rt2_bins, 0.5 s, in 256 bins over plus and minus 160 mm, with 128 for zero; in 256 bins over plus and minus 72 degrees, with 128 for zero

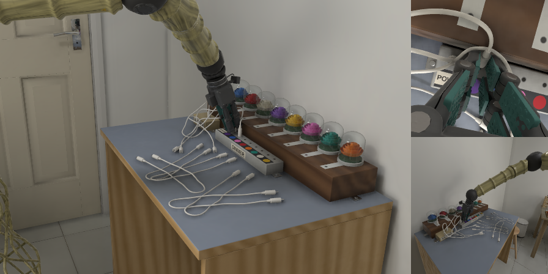R 893 38 68, 36 8 -93, 21 -98 0, 11. Base. Camera 460 -1414 591, 22 91 -35, 97 -23 1

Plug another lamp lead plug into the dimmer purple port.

0 125 128 123 127 134 128 254 128 128 128
